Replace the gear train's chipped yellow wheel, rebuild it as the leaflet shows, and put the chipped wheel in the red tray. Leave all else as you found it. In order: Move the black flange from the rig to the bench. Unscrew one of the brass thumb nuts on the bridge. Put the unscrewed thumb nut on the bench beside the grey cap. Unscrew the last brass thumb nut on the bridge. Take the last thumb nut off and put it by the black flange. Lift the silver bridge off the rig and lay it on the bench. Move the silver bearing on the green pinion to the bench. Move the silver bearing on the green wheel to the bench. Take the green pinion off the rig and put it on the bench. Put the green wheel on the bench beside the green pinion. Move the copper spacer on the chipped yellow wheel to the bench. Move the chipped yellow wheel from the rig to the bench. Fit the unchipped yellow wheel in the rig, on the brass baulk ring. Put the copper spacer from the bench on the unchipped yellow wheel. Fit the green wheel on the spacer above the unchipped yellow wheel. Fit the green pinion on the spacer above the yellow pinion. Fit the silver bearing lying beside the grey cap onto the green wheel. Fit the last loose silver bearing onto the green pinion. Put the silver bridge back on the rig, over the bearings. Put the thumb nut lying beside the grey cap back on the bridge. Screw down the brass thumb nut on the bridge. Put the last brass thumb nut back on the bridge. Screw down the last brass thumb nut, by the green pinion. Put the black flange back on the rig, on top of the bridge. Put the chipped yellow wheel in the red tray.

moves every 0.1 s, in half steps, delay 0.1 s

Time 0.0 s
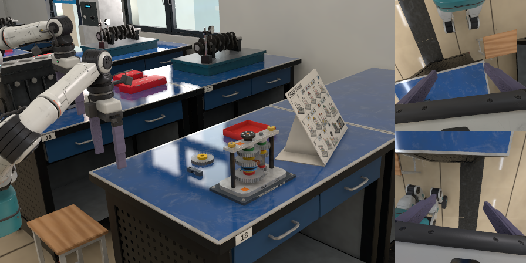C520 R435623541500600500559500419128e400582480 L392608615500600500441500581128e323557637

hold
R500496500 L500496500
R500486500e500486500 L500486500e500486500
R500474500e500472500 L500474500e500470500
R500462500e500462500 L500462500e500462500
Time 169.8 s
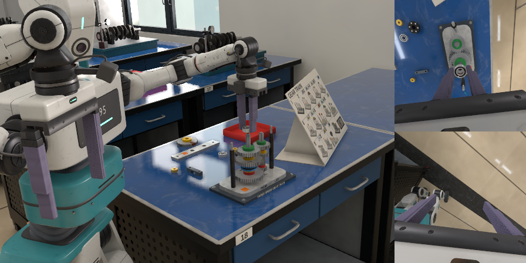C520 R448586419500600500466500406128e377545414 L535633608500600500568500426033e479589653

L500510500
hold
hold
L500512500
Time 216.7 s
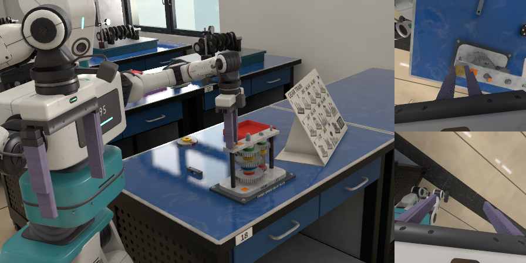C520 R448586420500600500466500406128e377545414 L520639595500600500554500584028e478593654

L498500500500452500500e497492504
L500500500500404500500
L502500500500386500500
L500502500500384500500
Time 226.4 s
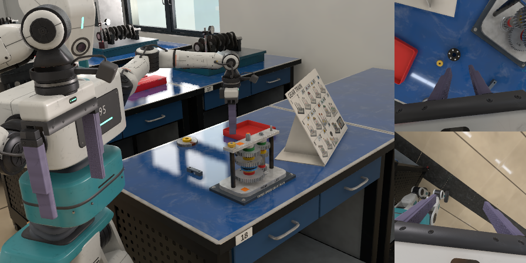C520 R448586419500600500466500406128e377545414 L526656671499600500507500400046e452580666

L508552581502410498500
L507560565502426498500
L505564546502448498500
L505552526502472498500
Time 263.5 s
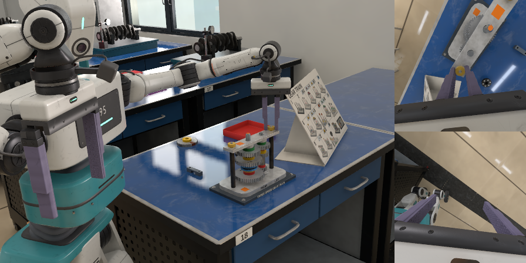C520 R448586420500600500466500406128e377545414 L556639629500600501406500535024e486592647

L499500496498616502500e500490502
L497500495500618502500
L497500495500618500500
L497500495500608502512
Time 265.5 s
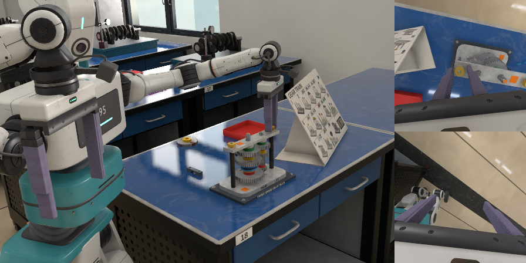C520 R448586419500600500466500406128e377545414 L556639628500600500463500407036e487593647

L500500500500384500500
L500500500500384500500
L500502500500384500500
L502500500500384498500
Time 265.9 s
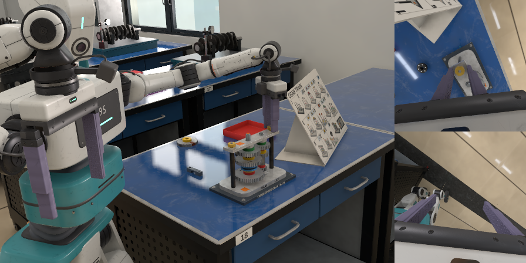C520 R448586419500600500466500406128e377545414 L556640628500600500558500419036e487593647

L500500500500384500500
L500500500500384500500
L500500500500384500500
L500500500500382500500
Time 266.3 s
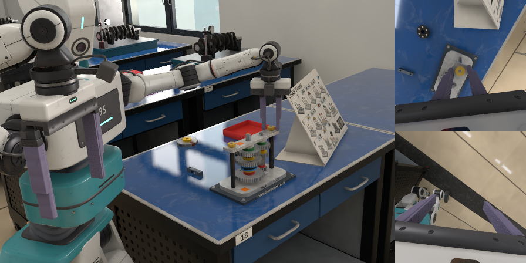C520 R448586419500600500466500406128e377545414 L556640628500600500600500494036e486594647

L500500500500382500500
L500500500500392500477
L498500500500434502500
L500500500500478502500
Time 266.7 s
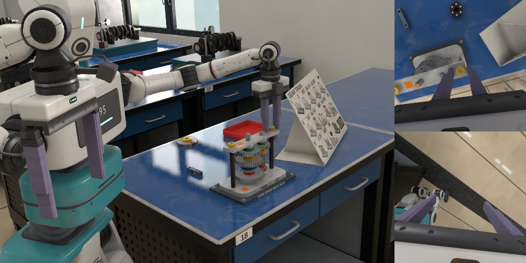C520 R448586419500600500466500406128e377545414 L556640628500600500580500561036e487594647

hold
L498500498
hold
hold
L498500498500500500500
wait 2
L498500498500546500500
L498500498500592500500e499488504
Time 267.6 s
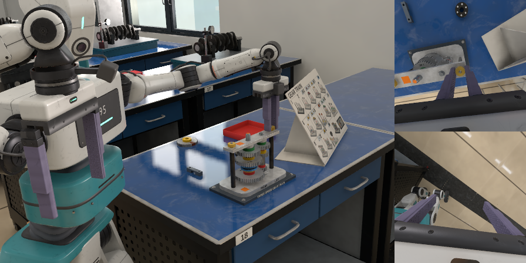C520 R448586420500600500466500406128e377545414 L556640629500600500577500564024e487594646

L498500498500608500500
L498500498500608500500
L498500498500608500500
L498500498500604500500
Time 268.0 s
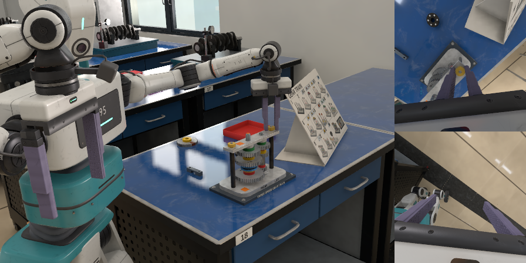C520 R448586420500600500466500406128e377545414 L556640629500600500599500485024e487593647

L498500498500578500500
L498500498500552500500
L498500498500540500500
L498500498500538500500
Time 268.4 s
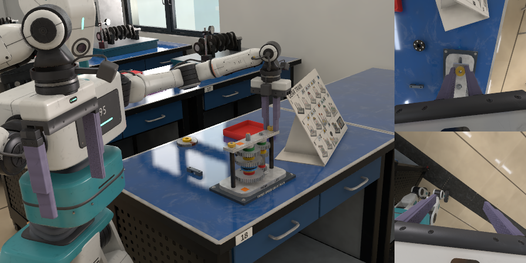C520 R448586420500600500466500406128e377545414 L556640629500600500578500437024e486593647

L498500498500538502500
L498500498500542502500
L498500498500566500500
L498500498500594500500
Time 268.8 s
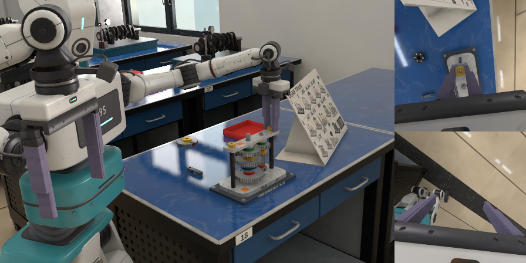C520 R448586420500600500466500406128e377545414 L556640629500600500560500420024e486593647

L498500498500606502500
L498500498500608502500
L498500498500608500500
L498500498500604500500
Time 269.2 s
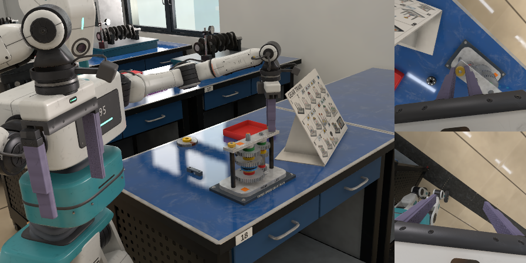C520 R448586420500600500466500406128e377545414 L556640629500600500489500401024e486592647

L498500498500580500500
L498500498500552500500
L498500498500540502500
L498500498500538502500
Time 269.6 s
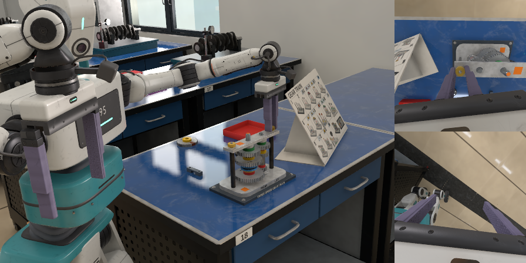C520 R448586420500600500466500406128e377545414 L556640629500600500433500426024e486592647

L498500498500536500500
L498500498500536500500
L498500498500530500500
L498500498500524500500
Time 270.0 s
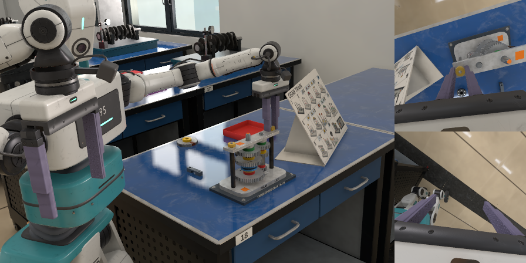C520 R448586420500600500466500406128e377545414 L556640629500600500416500446024e486592647

L498500498500522500500
L498500498500522500500
L498500498500522500500
L498500498500526500500
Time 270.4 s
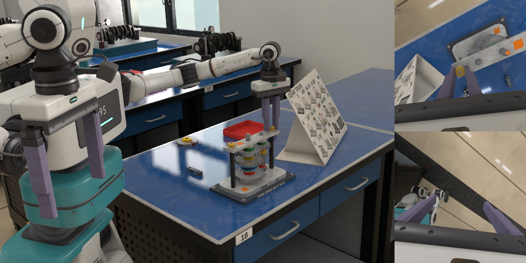C520 R448586420500600500466500406128e377545414 L556640629500600500408500461024e486592647

L498500498500540500500
L498500498500554500500
L498500498500560500500
L498500498500560500500
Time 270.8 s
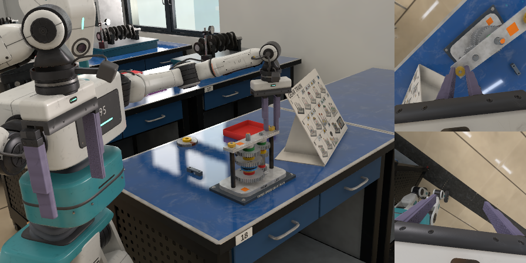C520 R448586420500600500466500406128e377545414 L556640629500600500400500492024e486592647

L498500498500546500500
L498500498500530500500
L498500498500524500500
L498500498500524500500
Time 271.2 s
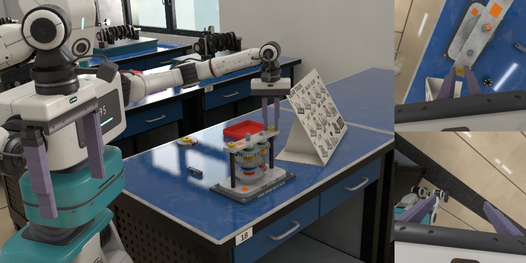C520 R448586420500600500466500406128e377545414 L556640628500600500402500521024e486592647

L498500498500522500500
L500500500500524502500
L500500500500540502500
L500500500500554500500
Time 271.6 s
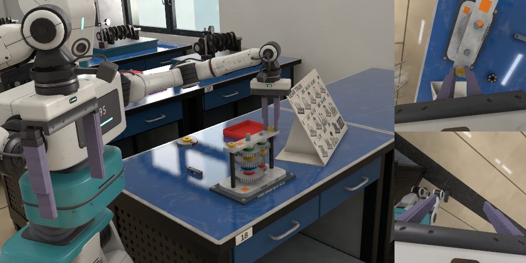C520 R448586419500600500466500406128e377545414 L556640628500600500407500536024e486592647

L500500500500560500500
L500500500500560500500
L500500500500490500500
hold
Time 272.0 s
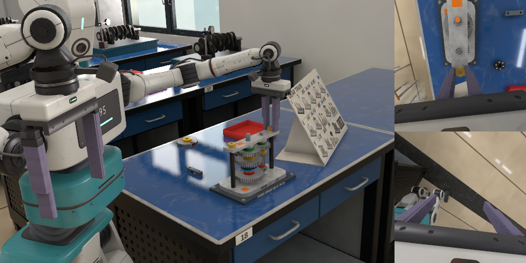C520 R448586420500600500466500406128e377545414 L556640628500600500429500570024e486592647

hold
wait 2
L500500500500498500522
hold
hold
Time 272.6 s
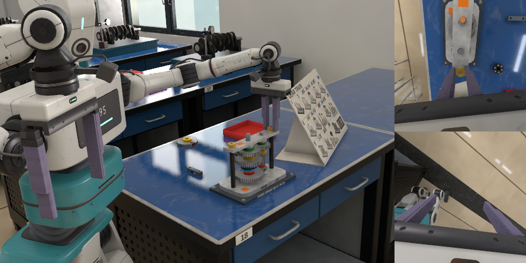C520 R448586419500600500466500406128e377545414 L556640628500600500420500560024e486592647

L500500500500498500500
hold
hold
L500486500
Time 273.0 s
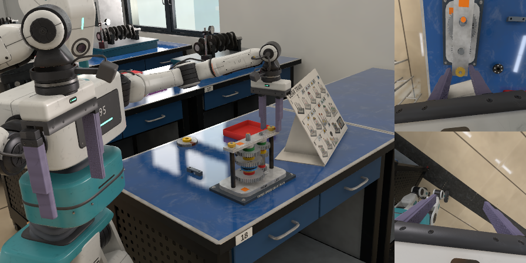C520 R448586419500600500466500406128e377545414 L556640628500600500419500559046e486592647

L500472500
L499454504500498500500
L494446509500494500526
L482460531500484500500
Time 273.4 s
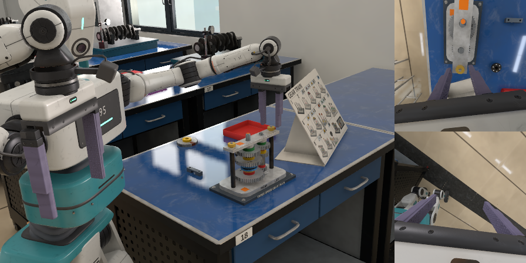C520 R448586419500600500466500406128e377545414 L556632629500600500418500558046e487589646

L470486555500472500500
L461512574500462500500
L457534581500456500500
L458556577500454500500
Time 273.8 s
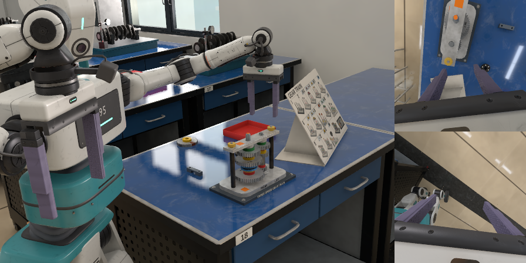C520 R448586420500600500466500406128e377545414 L548631642500600500407500537072e477589655

L461570570500454500500
L465578562500454500500
L468582559500454500500
L468582559500454500500
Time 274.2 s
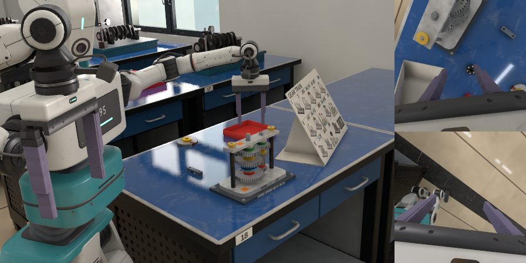C520 R448586419500600500466500406128e377545414 L540647657500600500400500502072e464587662

L470582557498456500500
L474582546498466500500
L481580533500474500500
L490560518502486500500
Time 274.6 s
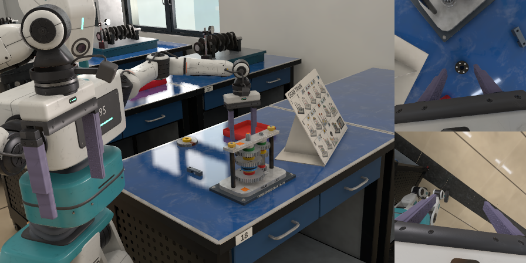C520 R447586420500600500466500406128e377545414 L533665668500600499404500472072e460586664

L496536507500496500500
L498518502
L500506500500500498500
hold
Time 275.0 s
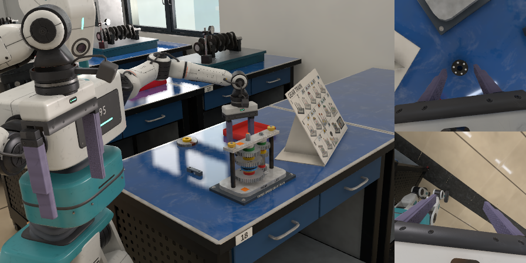C520 R448586419500600500466500406128e377545414 L532673669500600500405500468072e460586664

hold
L500506500500500500489
L502516500
L502526500
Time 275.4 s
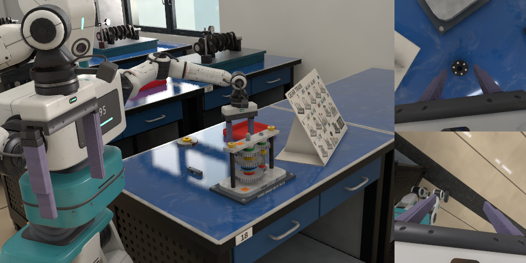C520 R448586419500600500466500406128e377545414 L533673669500600500405500468072e460586664

L500532500
L500526500
L500516500
L500508500
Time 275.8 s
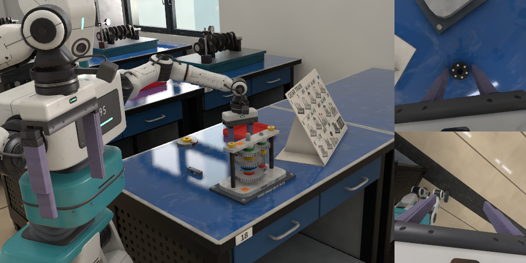C520 R448586420500600500466500406128e377545414 L533680669500600500405500468061e462588663

L500506500
hold
hold
L500500500500500500477
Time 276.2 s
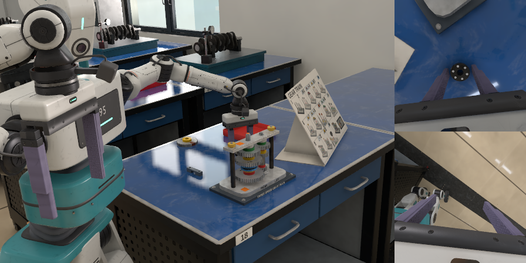C520 R448586419500600500466500406128e377545414 L533681669500600500405500468061e462588663

hold
hold
hold
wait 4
L500486500
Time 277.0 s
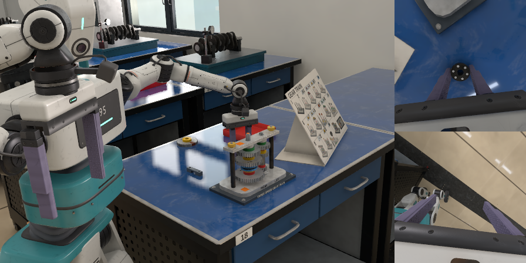C520 R448586419500600500466500406128e377545414 L533681669500600500405500468048e462588663

L500468500
L500442498
L500420492
L499408473500504500500
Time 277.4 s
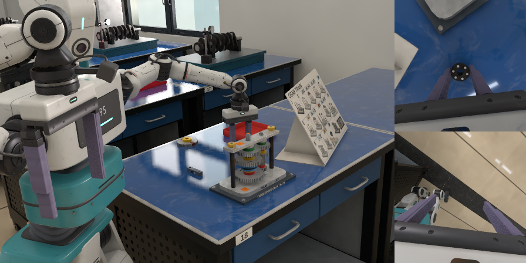C520 R448586420500600500466500406128e377545414 L533674669500600500405500468048e460586663

L501410453500508502500
L500416439500508502500
L501424427500510502500
L501428423500510500500
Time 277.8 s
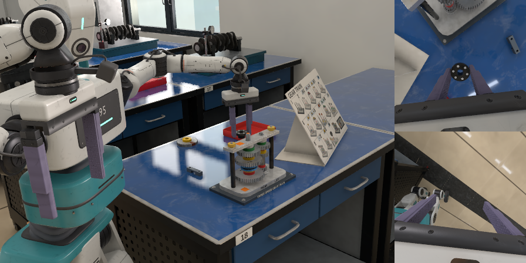C520 R448586420500600500466500406128e377545414 L533652658500600500404500473048e458584664

L501428423500510500500
L501428423500512502500
L502432419500512502500
L501442413498510500500
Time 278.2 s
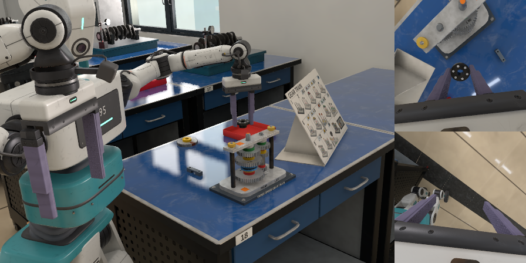C520 R448586420500600500466500406128e377545414 L534636641500600501402500482048e465587661

L501456406498510500500e548508475
Re498496500 L500472400500512502500e551506469
L502486400500512502500
L501498416500508500500
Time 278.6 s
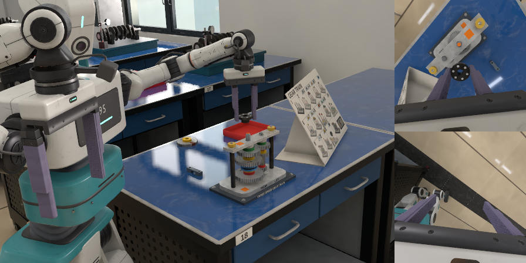C520 R448586420500600500466500406128e377545414 L534628620500600501400500490048e477589655

L500508437498506500500
L499520465
L498528487
L500526498
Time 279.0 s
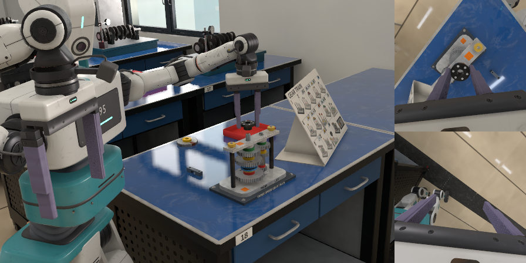C520 R448586419500600500466500406128e377545414 L534631608500600500400500494048e480591652

L500518500
L500510500
hold
hold
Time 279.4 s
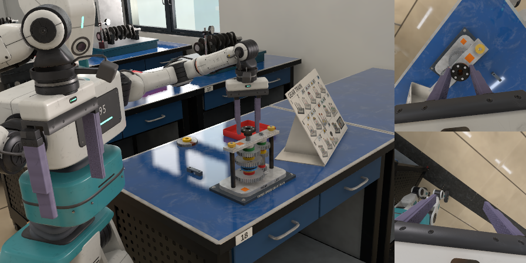C520 R448586420500600500466500406128e377545414 L535634608500600500400500494048e480591653

hold
L500506500
L500512500
L500516500
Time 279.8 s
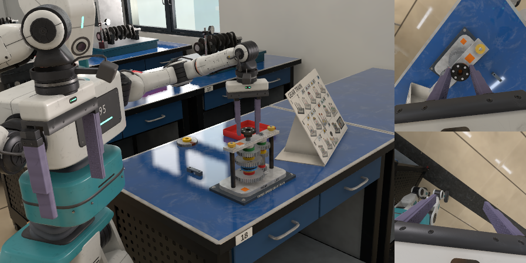C520 R448586420500600500466500406128e377545414 L535636608500600500400500494048e479591653

L500518498
L500518498
L500518498
L500520498
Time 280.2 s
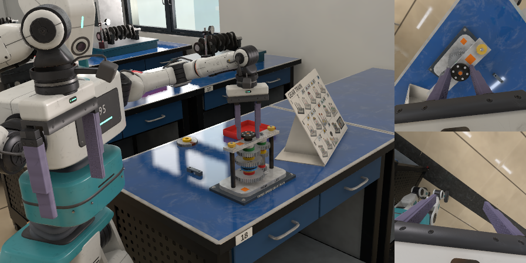C520 R447586419500600500466500406128e377544414 L535638608500600500400500494048e479592654

L500526500
hold
hold
L500516498
L500510498
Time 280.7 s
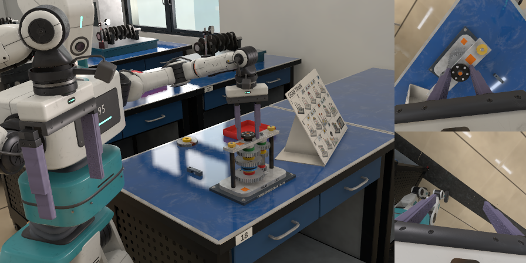C520 R447586419500600500466500406128e377545414 L535639608501600500400501494047e478592654

L500502498
L500496498
L500494498
hold
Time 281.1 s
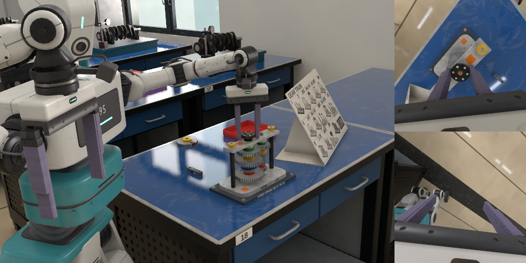C520 R448586420500600500466500406128e377545414 L535639608501600500400501494047e478592654

hold
L500498500500500500500
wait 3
L500500500500500500524
hold
hold
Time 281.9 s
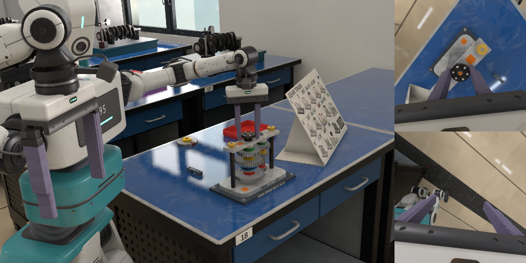C520 R448586419500600500466500406128e377545414 L535639608501600500400501494049e478592654

hold
hold
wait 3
L500484500500500502500
L498468500
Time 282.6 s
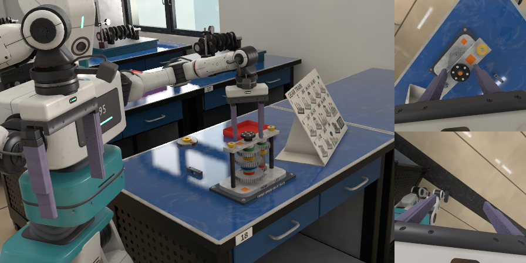C520 R448586419500600500466500406128e377545414 L535638608500600500400500494071e479592653

L497454504500496500500
L493452513498490500489
L480468537494472499500
L467492561490454498500
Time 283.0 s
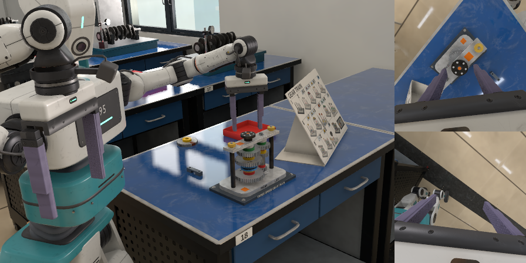C520 R448586419500600500466500406128e377545414 L533629610500600498401500488071e476589655

L460508578488444498500
L456518585487438495500
L456526587487434493500
L458530587487434491500e368454526
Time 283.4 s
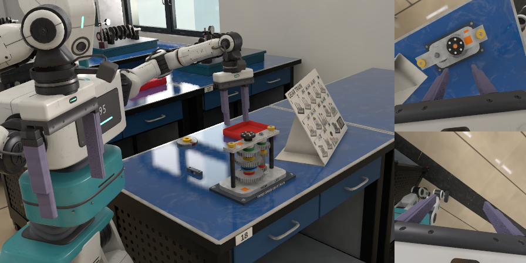C520 R448586420500600500466500406128e377545414 L524631628506599491416500446060e450580666

L458532587490434490500e379466512
L460532588490434488500
L459532590493434486500
L459532592495434487500
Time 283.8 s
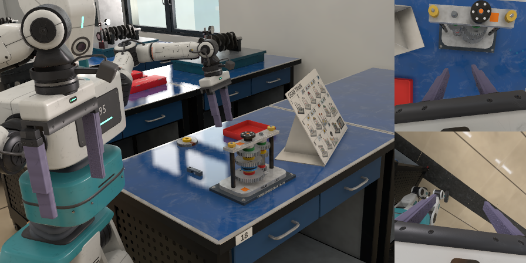C520 R448586420500600500466500406128e377545414 L514639647520597490454500411060e424573666

L459532594496434487500
L459532594499434485500e420498480
L459532594501434486500
L458532596501434486500
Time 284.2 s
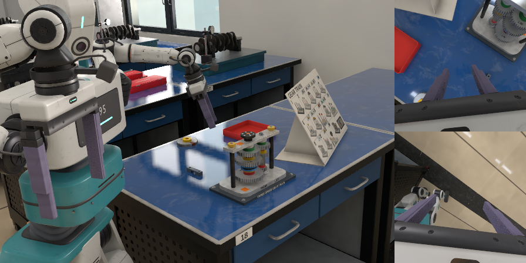C520 R448586419500600500466500406128e377545414 L506645665532595499497500400060e410571663

L456532597505434487500
L454532599507434485500e465496483
L454532599509434487500e474502489
L452532598511434488500e487508495
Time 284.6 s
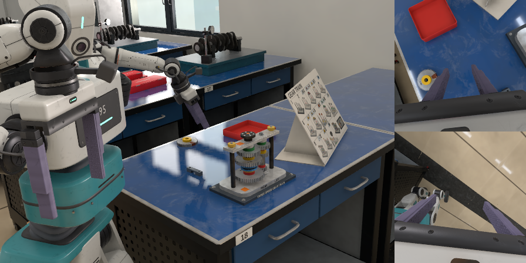C520 R448586419500600500466500406128e377545414 L494653689538590523552500415060e399570658

L450532598512434490500e494514501
L450532594512436490500e503526507
L456540585512442492500e510536512
L463546570511452496500e519540516
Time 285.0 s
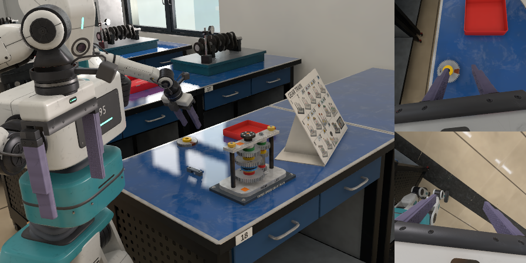C520 R448586419500600500466500406128e377545414 L483661710527584546586500449060e399576659

L477542542506470499500
L493530517504488501500
L499514504
hold
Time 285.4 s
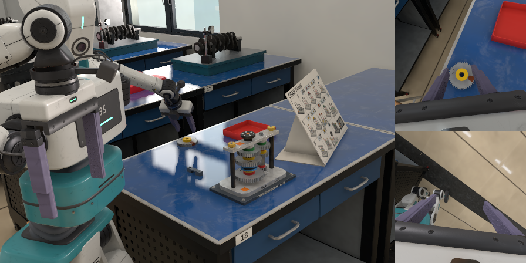C520 R448586419500600500466500406128e377545414 L479669718519582554594501466060e402580661

hold
L500508500500500500491
L500518500
L502528502
